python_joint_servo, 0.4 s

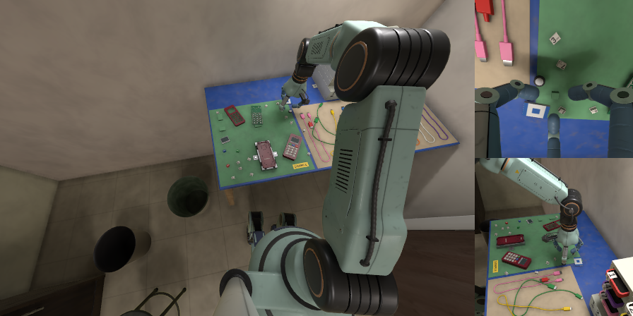R joints 1 40 74 3 56 -83, 579 5 31, -1 5 -100, 17 98 4, 44, tips 0 -31 133, 26 15 133, -26 15 132. Torso joints 217. Base. Camera 35 213 619, 41 2 -91, 5 -100 0
arm.servo_j([0.011, 0.703, 1.298, 0.057, 0.976, -1.443])
arm.gripper.move(0.044)
arm.move_thumb(0.000, -0.031, 0.133)
arm.move_index(0.026, 0.015, 0.133)
arm.move_middle(-0.026, 0.015, 0.132)
torso.move(0.217)
base.move(0.000, 0.000, 0.000)

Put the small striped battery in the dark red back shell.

arm.servo_j([0.039, 0.838, 1.045, 0.065, 1.099, -1.659])
arm.gripper.move(0.045)
arm.move_middle(-0.026, 0.014, 0.133)
